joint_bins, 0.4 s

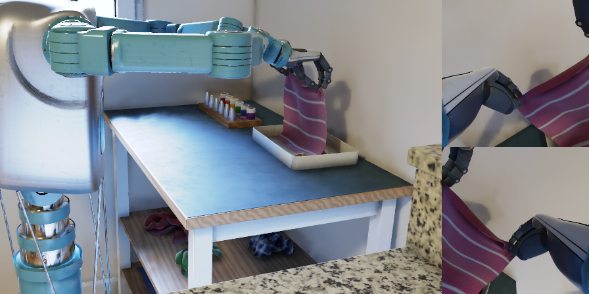R joints 100 23 -93 87 25 -63 81, 711 -77 214, 50 2 -86, 86 3 50, 0, tips 16 42 123, 21 57 124, 4 58 125. L joints 90 23 -77 88 16 -77 75, 706 112 219, 50 8 -86, -85 -14 -50, 1, tips 16 -42 122, 21 -56 124, 5 -58 124. Torso joints 247. Base. Camera 18 -1385 508, 30 90 -31, 95 -30 2

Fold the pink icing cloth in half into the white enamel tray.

119 121 126 109 114 142 132 0 128 128 128 128 128 128 128 128 128 125 125 119 111 120 148 135 0 128 128 128 128 128 128 128 128 128 127 128 128 128
